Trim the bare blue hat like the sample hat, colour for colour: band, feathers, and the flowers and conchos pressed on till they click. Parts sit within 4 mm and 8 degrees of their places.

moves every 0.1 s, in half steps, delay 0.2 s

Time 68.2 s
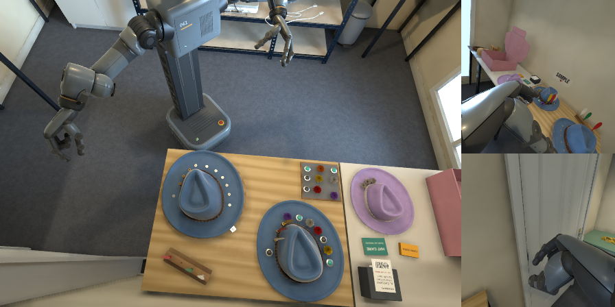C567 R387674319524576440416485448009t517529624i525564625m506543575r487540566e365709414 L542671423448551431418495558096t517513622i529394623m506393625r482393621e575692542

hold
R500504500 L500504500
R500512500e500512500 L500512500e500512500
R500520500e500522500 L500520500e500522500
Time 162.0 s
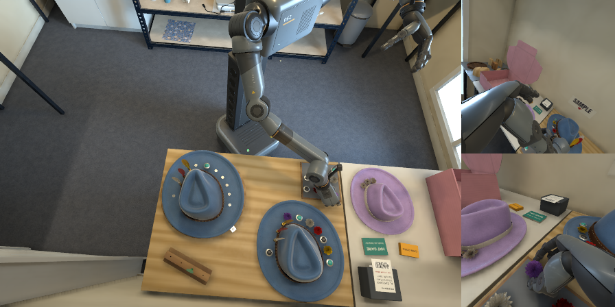C567 R626774313545587521526510404016t517524624i526570625m506543575r487540567e534706386 L639643396445551434422495562096t517513622i529394623m506393625r482393621e678663513

Ri500498499m500500497
Rt500505499i500496499r500500497
Rm500500497r500500497
Rm500500497
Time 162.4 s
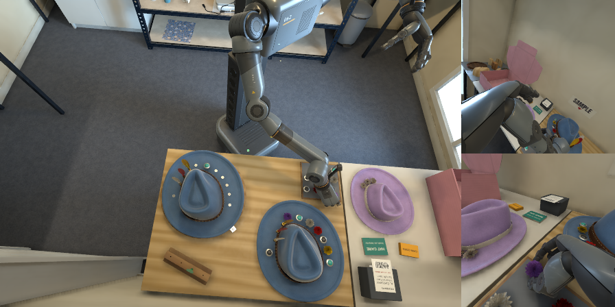C567 R626774313545587521526510404016t517524624i526570625m506543573r487540564e534706386 L639643396445551434422495562096t517513622i529394623m506393625r482393621e678663513

Rr500501498
R500498500
R500478500
R498458500
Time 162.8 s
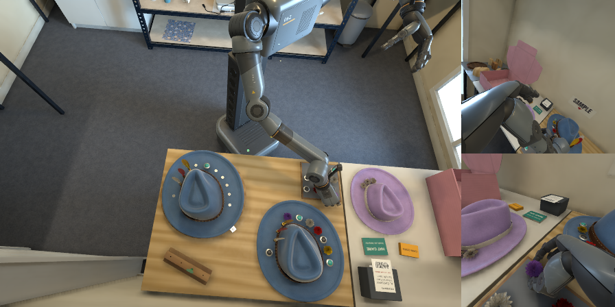C567 R626774313545587521526510404015t517525623i526570625m506543569r487541562e534706386 L639643396445551434422495562096t517513622i529394623m506393625r482393621e678663513

R485448505500504500500
R465450510500510500500e441510501
R438468517500516500500e421520513
R415484523500522500500
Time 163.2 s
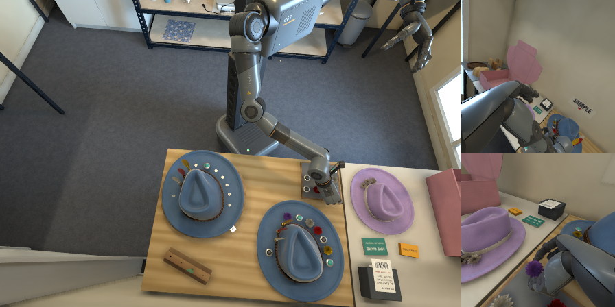C567 R623764314546587519522510403015t517525623i526570625m506543569r487541561e525708386 L640643396445551434422495562096t517513622i529394623m506393625r482393621e678663513

R401494526500526500500
R399496526500528500500
R399496526502528500500
R399496526502526500500t501505499i500495499m500501499
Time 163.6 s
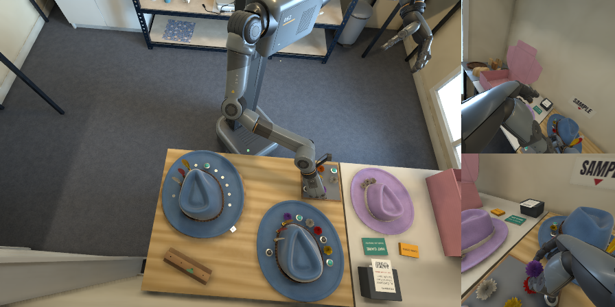C567 R602762319549587510503509400015t517525623i526570625m506543569r487541561e506714394 L639643396445551434422495562096t517513622i529394623m506393625r482393621e678663513

R399498526500526500500r500500499
R399498526500528500500e430504556
R399496526500528500500
R399496526500526500500
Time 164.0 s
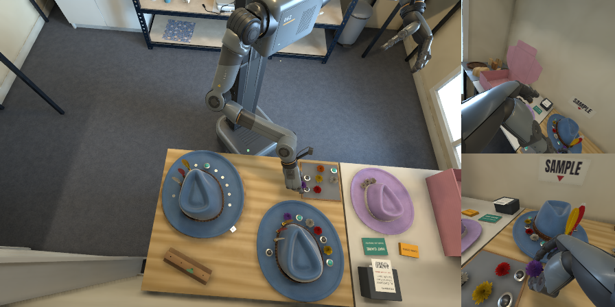C567 R580760324550587499483509402015t517525623i526570625m506544568r487541561e490717406 L639643396445551434422495562096t517513622i529394623m506393625r482393621e678663513

R399498526502526500500
R399498526502528500500
R399498526500528500500e454488563
R401498526500526500500e456484563
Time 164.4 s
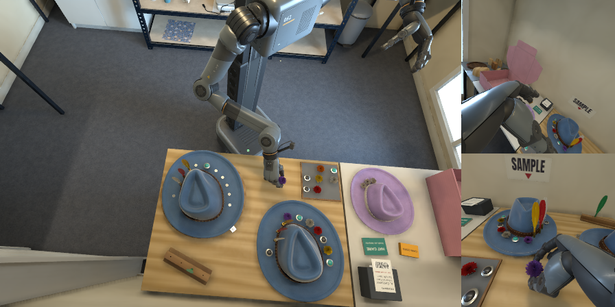C567 R558759329549586489463510408015t517525623i526570625m506544568r487541560e478716420 L639643396445551434422495562096t517513622i529394623m506393625r482393621e678663513

R401496526500526500500e463484563
R402496527500528502500e469484564
R402498529500528502500e473482565
R402498529500528500500e478480566
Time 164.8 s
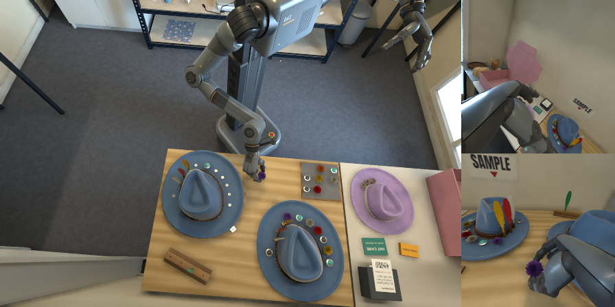C567 R535758334546587479445509417015t517525623i526570625m506544568r487541560e469712434 L639643396445551434422495562096t517513622i529394623m506393625r482393621e678663513

R402500529500528500500e481480565
R404500531500528500500e487480564
R405500533500528500500e491478563
R405502535500528500500e495478562
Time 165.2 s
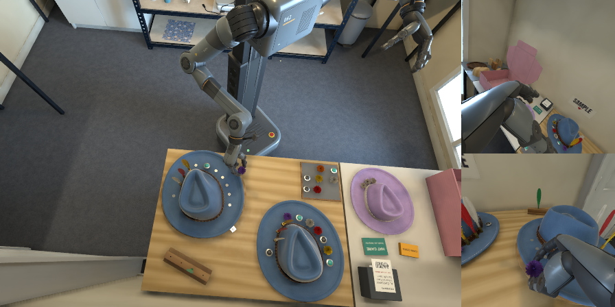C567 R516758340541586471430510429015t517525623i526570625m506544568r487541560e465709445 L639643396445551434422495562096t517513622i529394623m506393625r482393621e678663513

R406502537500528502500t502504500e499480560
R406502539500528502500e502480557
R406504539500530500500e506480554
R406504539500530500500e509480549
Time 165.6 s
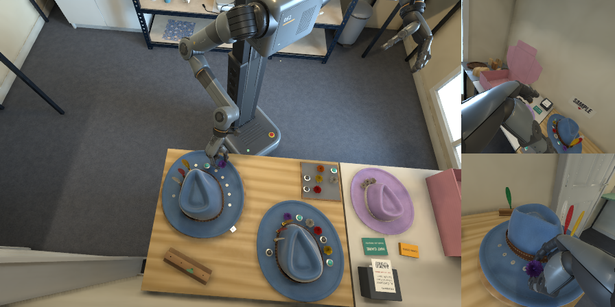C567 R495758347534587463417509445015t517525624i526570625m506544568r487541560e463704459 L639643396445551434422495562096t517513622i529394623m506393625r482393621e678663513

R406504539500528500500e510482545
R410508536500528500500e510484539
R424518529500524502500
R443528519500518502500
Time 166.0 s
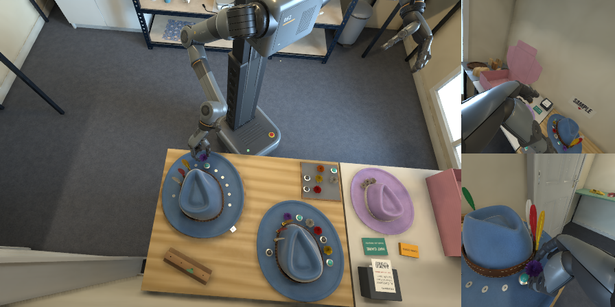C567 R471759357525586456406510467016t518525624i526570625m506544568r487541560e465698473 L639643396445551434422495562096t517513622i529394623m506393625r482393621e678663513

R468534503500512500500
R492534493
R501522494
hold
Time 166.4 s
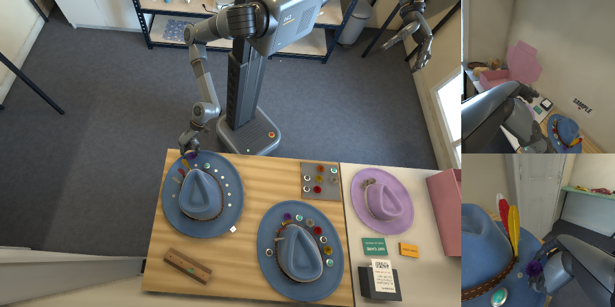C567 R463766358520586454403510476016t518525624i526570625m506544568r487541560e468701473 L639643396445551434422495562096t517513622i529394623m506393625r482393621e678663513

hold
hold
hold
Rt500504499r500500501
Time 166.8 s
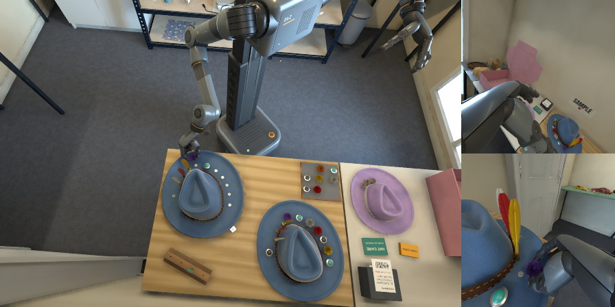C567 R463767358520587454403510476016t518525624i526570625m506544568r487541560e468701473 L639643396445551434422495562096t517513622i529394623m506393625r482393621e678663513

hold
hold
hold
R508502488
R517506474e496516474
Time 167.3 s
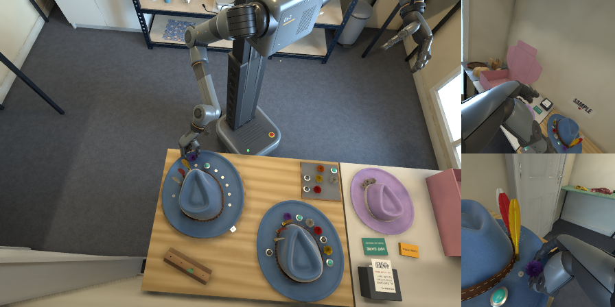C567 R463767358520587454403510476016t517525624i526569625m506544568r487541561e468701473 L639643396445551434422495562096t517513622i529394623m506393625r482393621e678663513

R518508470e498518470
R513508475e500516473
R509508484
R501510494
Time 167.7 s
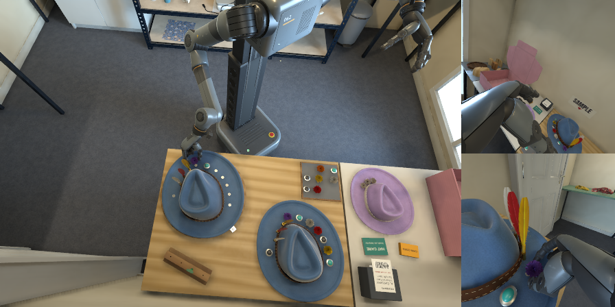C567 R465768354520587454403510476016t517525624i526569625m506544568r487541561e468704469 L639643396445551434422495562096t517513622i529394623m506393625r482393621e678663513

R498512498
R498510500
hold
R500502500t501503500i500497500
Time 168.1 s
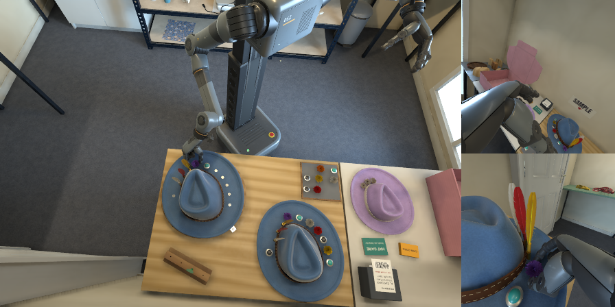C567 R466771351520587454403510476016t517525624i526569625m506544568r487541561e469706466 L639643396445551434422495562096t517513622i529394623m506393625r482393621e678663513

Rt500501500i500499500
Rt500499500i500501500
Rt500499500i500501500
Rt500498500i500502500
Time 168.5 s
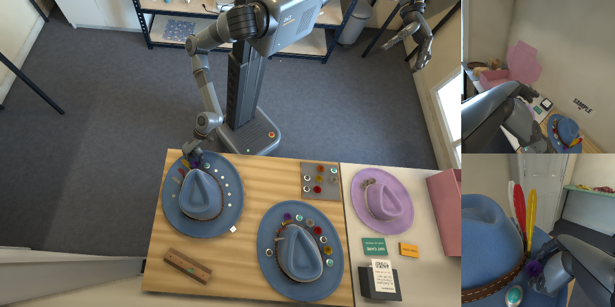C567 R466771351520587454403510476016t517524624i526570625m506544568r487541561e469706466 L639643396445551434422495562096t517513622i529394623m506393625r482393621e678663513

Rt500498500i500502500
hold
Rt500497500m500500503r500500502
Rm500500504r500499504
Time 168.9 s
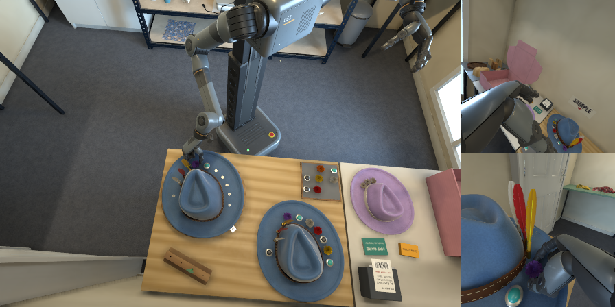C567 R466771351520587454403510476020t517522624i526572625m506544568r487541561e469706466 L639643396445551434422495562096t517513622i529394623m506393625r482393621e678663513

Rm500500505r500499504
hold
Rm500500502r500500502
Rm500500501
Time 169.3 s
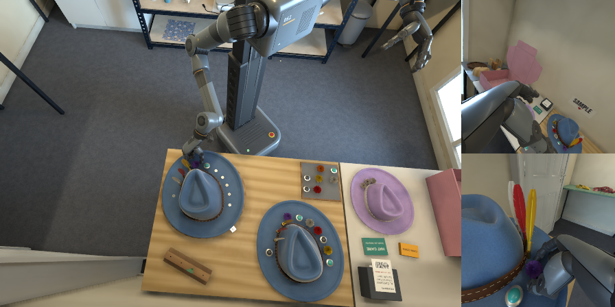C567 R466771351520587454403510476022t517520624i526573625m506544574r487540566e469706466 L639643396445551434422495562096t517513622i529394623m506393625r482393621e678663513

Rm500500501
hold
R500498500
R500484498
R498470498
R498474498
R498484498500502500500t500504500i500498500
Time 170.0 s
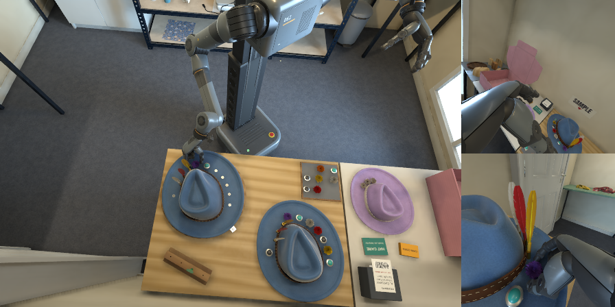C567 R466769351520587454403510476022t517520624i526573625m506544575r487540567e468705466 L639643396445551434422495562096t517513622i529394623m506393625r482393621e678663513

R500494498502506498500t500509500i499492500
R500502498503512493500t500513500i499488500
Rt500511500i499488500e500504492
R500502500t501512497i499489497m500500499r500500499
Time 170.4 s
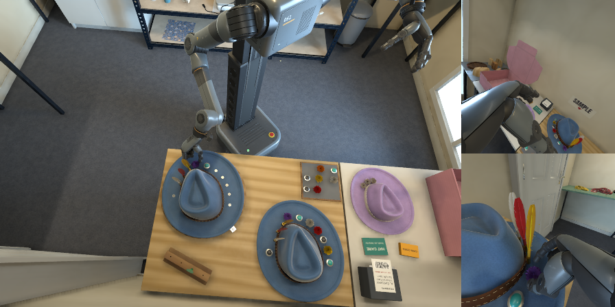C567 R466766351520587454403510478017t517523624i526570625m506544575r487540567e468705466 L639643396445551434422495562096t517513622i529394623m506393625r482393621e678663513

Rt500501500i500498500m500499500r500500501
R500502500t500507498i499493498r500500499
R500504500t502520492i498480491m500500498r500500498
R500508500t500501500i500499500m500500501r500501500
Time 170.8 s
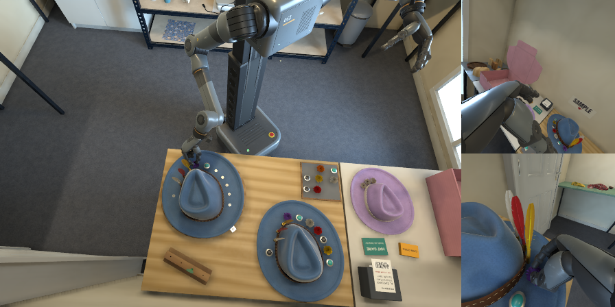C567 R466766351520586454402513482000t517535623i524558624m506544574r487540567e468706465 L639643396445551434422495562096t517513622i529394623m506393625r482393621e678663513

R500516502t501510496i499491496m500500499r500500499
R498526502t500493502i501507503m500500502r500500502
R498532500t499493502m500500501
R498538500t499492503i501508503r500500501
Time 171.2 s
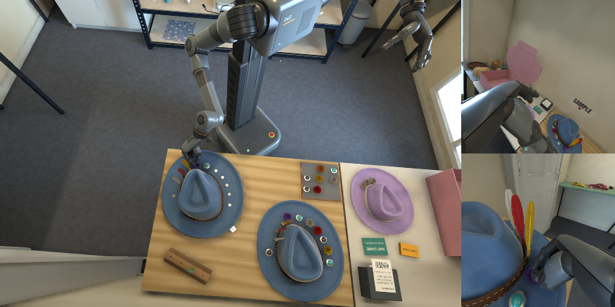C567 R466767351520586453402512482000t518540621i524552622m506544574r487541566e469706465 L640643396445551434422495562096t517513622i529394623m506393625r482393621e678663513

R498538500t499493502i501509503
Rt499494502i501511504
Ri501513505
Rt499498501i501515505
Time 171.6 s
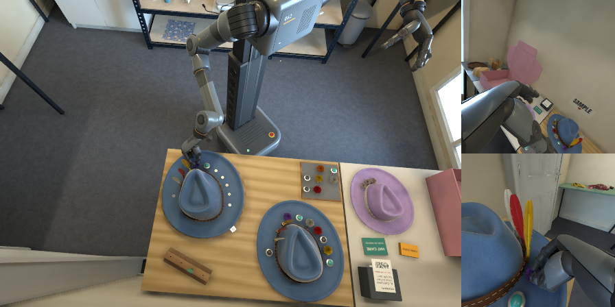C567 R465767351519585452402511481000t517534624i524551622m506543575r487540567e469707465 L640643397445551434422495562096t517513622i529394623m506393625r482393621e678663513

R503532503t500497500i502520505
R502516502t499494499i502525504
R500494502t500496499i502527504e489490498
R494468510504494501500t500499499
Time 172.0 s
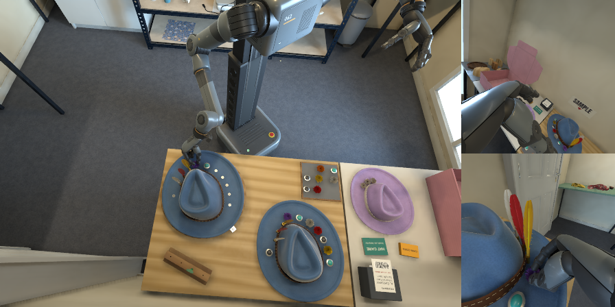C567 R466767351519585452402512481002t517530625i524553623m506543575r487540567e470707466 L640643397445551434422495562096t517513622i529394623m506393625r482393621e678664513

R500444520499486504500i500496499
R536456513499480504500t501502500i499489499
R574474490498472502500i499488499e487492488
R592490470500468502500t500501500e487504470
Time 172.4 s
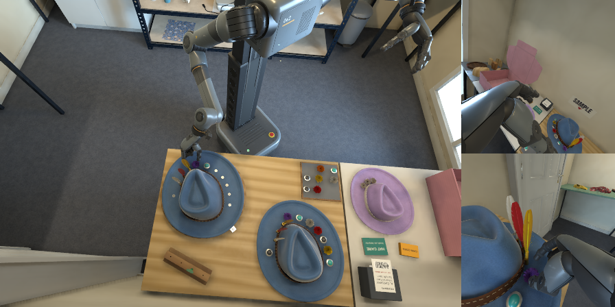C567 R466760353521587455404510475014t516528624i526573626m506544575r487540567e466702469 L639643395445551434422495562096t517513622i529394623m506393625r482393621e678663513

R596500463500470500500e491512459
R596500461500470500500e492516455
R597498465500468500500e495516450
R598498469500468498500e497516447
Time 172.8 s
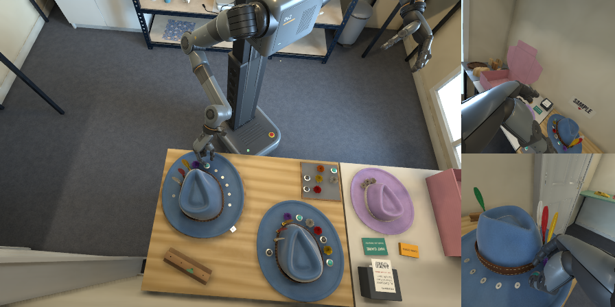C567 R487758348530587460412509454009t517529624i525564625m506544575r487540567e464704461 L639643395445551434422495562096t517513622i529394623m506393625r482393621e678663513

R598498471500468498500e498516445
R596502469500468500500e501516440
R591504468500468500500t500497500i500503500e505514440
R585504469500470500500t500492500i501508500e508512441
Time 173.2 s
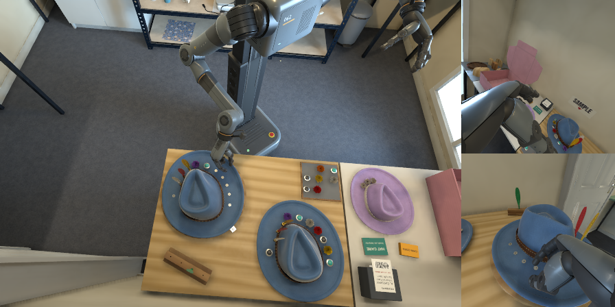C567 R509758341539587469425509434008t517529624i525564625m506544575r487540567e464708449 L639643396445551434422495562096t517513622i529394623m506393625r482393621e678663513

R582504472500470500500t500491500i501508500e510512441
R583506476500470498500e512510440
R583506476500470498500
R582508474500470500500i500501500
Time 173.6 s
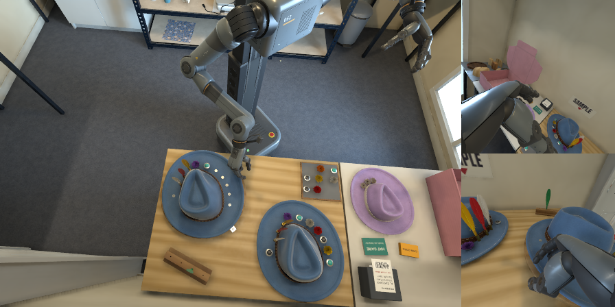C567 R529759335544587479443509418020t517521624i526571625m506544575r487540567e467710435 L639643396445551434422495562096t517513622i529394623m506393625r482393621e678663513

R580510474502470500500
R581510476502468500500
R583508476500468500500
R582508474500470500500e531500434
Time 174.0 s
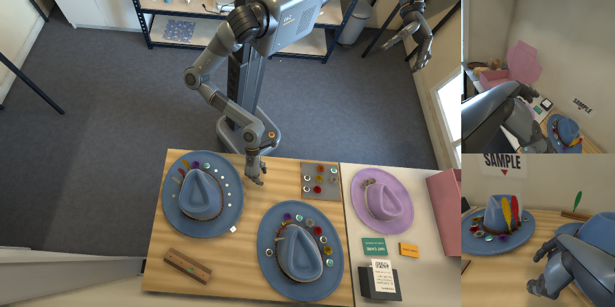C567 R547761330548587490463510408022t517520624i526573625m506544575r487540567e472712422 L639643396445551434422495562096t517513622i529394623m506393625r482393621e678663513

R582510474500470500500e533496434
R582510474500470498500e537496437
R582508474500470498500
R580508474500470500500
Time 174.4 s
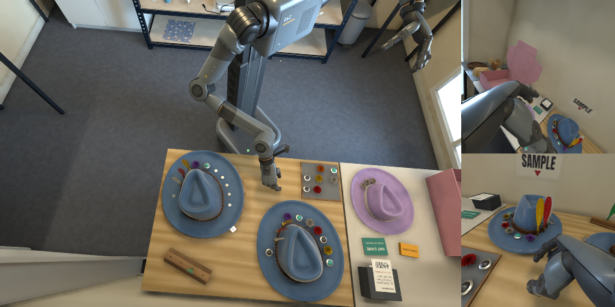C567 R566764325549587502486510402022t517520624i526573625m506544575r487540567e480712407 L639643396445551434422495562096t517513622i529394623m506393625r482393621e678663513

R577508477500472500500
R560506483500478500500
R541504489500484500500
R519502494
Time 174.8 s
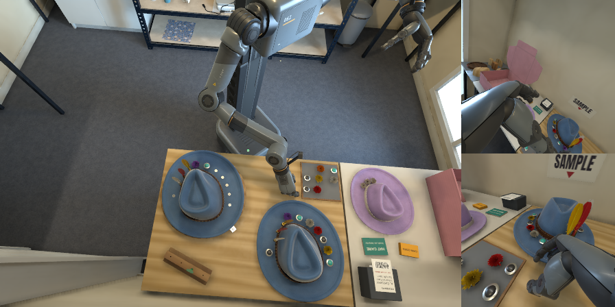C567 R583765320548587513508510401022t517520624i526573625m506544575r487540567e490710396 L639643396445551434422495562096t517513622i529394623m506393625r482393621e678663513

R506500499500498498500
hold
hold
R520508506
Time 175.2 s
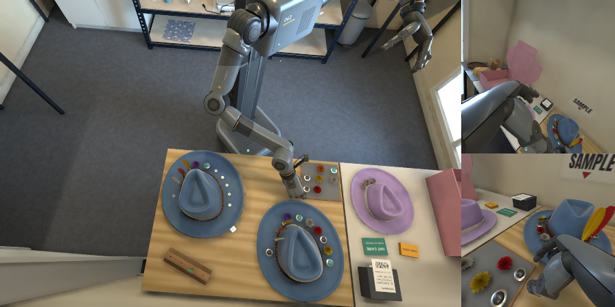C567 R587766319547587515513510401022t517520624i526573625m506544575r487540567e492710394 L639643396445551434422495562096t517513622i529394623m506393625r482393621e678663513

R537516510
R537522508498500500500
R524526505
R513526505
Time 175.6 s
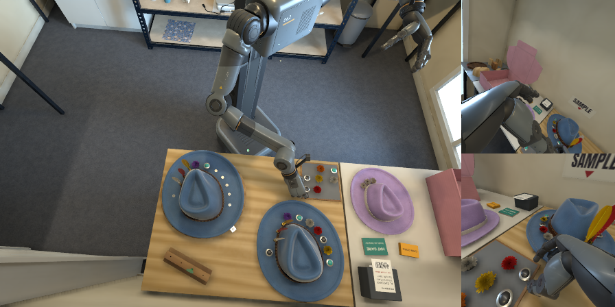C567 R591768320548586515513510401022t517520624i526573625m506544575r487540567e496712394 L639643396445551434422495562096t517513622i529394623m506393625r482393621e678663513

R507522503
R502514502
hold
hold
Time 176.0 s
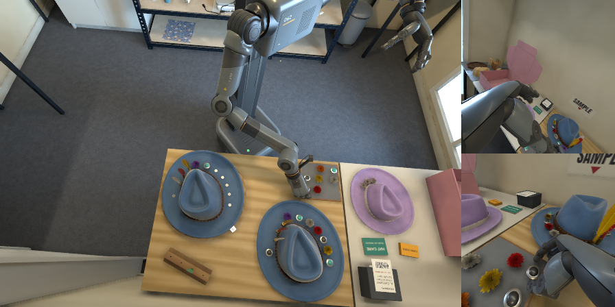C567 R595773321548587515513509401022t517520624i526573625m506544575r487540567e500714395 L639643396445551434422495562096t517513622i529394623m506393625r482393621e678663513

Rt500503500i499496500
Rt500506500i499494500
Ri499494500
Rt500505500i499494500
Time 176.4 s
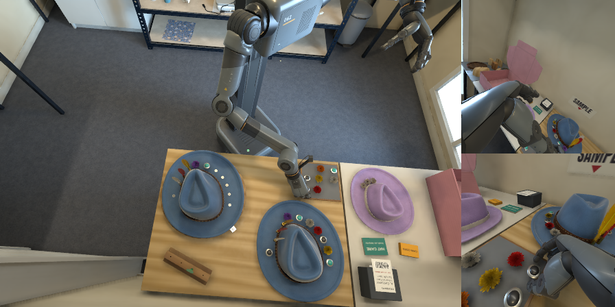C567 R595774321548587514513509401020t517521624i526571625m506544575r487540567e500714396 L639643396445551434422495562096t517513622i529394623m506393625r482393621e678663513

Rt500501500
Rt501503499i500495498m500500499r500500499
Rt501504499i500495498m500500497r500500497
Rt501507499i500494499
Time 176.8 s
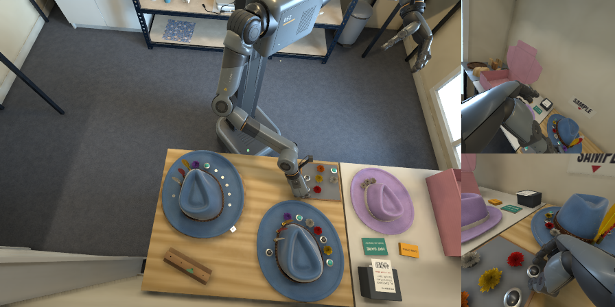C567 R595774321548587514513509401014t516524624i525566626m506544575r487540567e500714396 L639643396445551434422495562096t517513622i529394623m506393625r482393621e678663513

Rm500500497r500500497
Rm500500497r500500497
Rm500500497
R500496500
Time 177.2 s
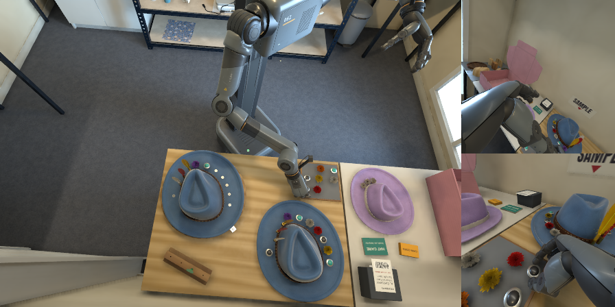C567 R595774321548587514513509401013t516525624i525566626m506544571r487541563e500714396 L639643396445551434422495562096t517513622i529394623m506393625r482393621e678663513

R500478500
R498456498e483484487
R487444497m500500499r500501499
R472444496500502500500
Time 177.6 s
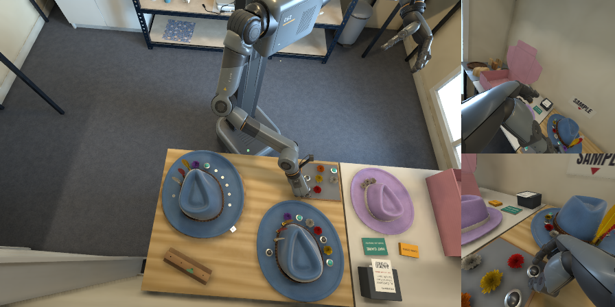C567 R595769321548587514513509401013t516525624i525566626m506544569r487541561e498713394 L639643396445551434422495562096t517513622i529394623m506393625r482393621e678663513

R446450489502504500500
R421456484502506500500
R408460481500508500500
R406460480500508500500
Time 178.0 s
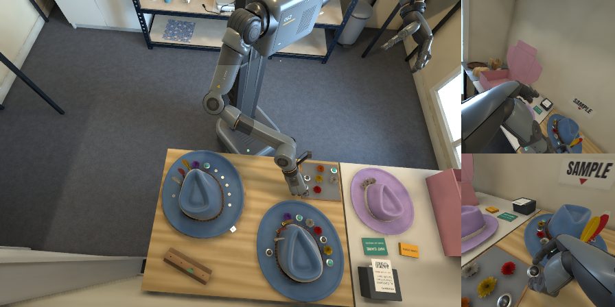C567 R584758318548587513510510401013t516525624i525566626m506544568r487541561e488708394 L640643396445551434422495562096t517513622i529394623m506393625r482393621e678663513

R406460480500508500500
R406462481500508500500e435454512
R406462481500508500500
R406460480500508502500
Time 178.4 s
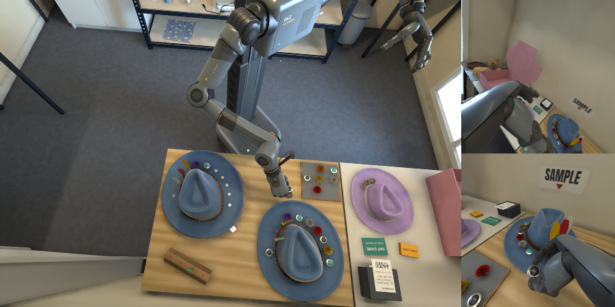C567 R563749314549587509503509400013t516525624i525566626m506544568r487541561e473699397 L639643396445551434422495562096t517513622i529394623m506393625r482393621e678663513

R404462480502508502500
R406462480502508500500
R406462480500508500500
R404464482500508500500
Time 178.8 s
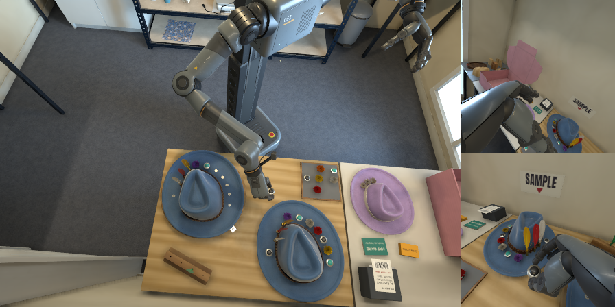C567 R544741309549587507498510400013t516525624i525566626m506544568r487541561e464691400 L639643396445551434422495562096t517513622i529394623m506393625r482393621e678663513

R402468484500508500500
R401472485500508502500
R399478487500508502500
R397484489500508500500
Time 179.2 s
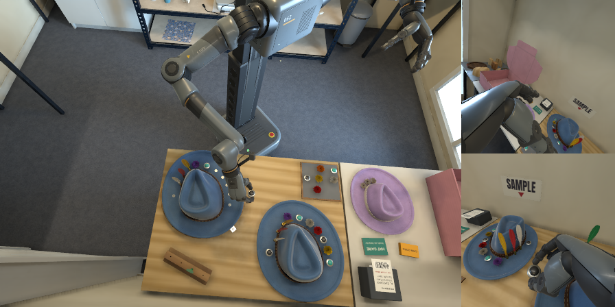C567 R520733305550587504491510401013t516525624i525566626m506544568r487541561e454679406 L639643396445551434422495562096t517513622i529394623m506393625r482393621e678663513

R396490492500506500500e481474525
R395494496500504500500
R397498498500504500500
R396504500500506500500
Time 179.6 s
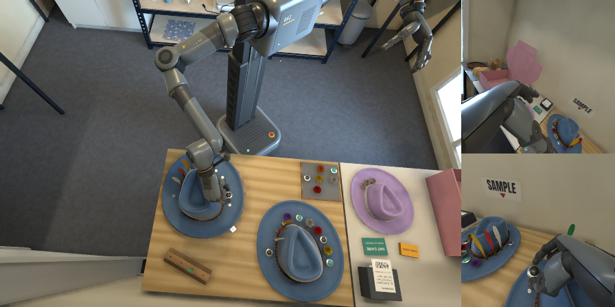C567 R500730303550587502487509401013t516525624i525566626m506544568r487541561e450675411 L639643396445551434422495562096t517513622i529394623m506393625r482393621e678663513

R396506500
R396508502500504502500
R396506500500504502500
R396506500500504500500
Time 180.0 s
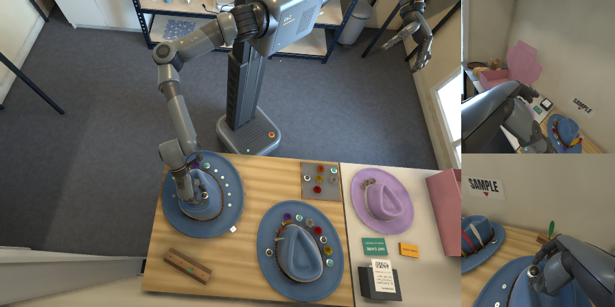C567 R474731303550587499483509402013t516525624i525566626m506544568r487541561e448675416 L639643396445551434422495562096t517513622i529394623m506393625r482393621e678663513

R396506500500504500500
R396506502500504502500
R397512504500504502500
R401522507500504500500
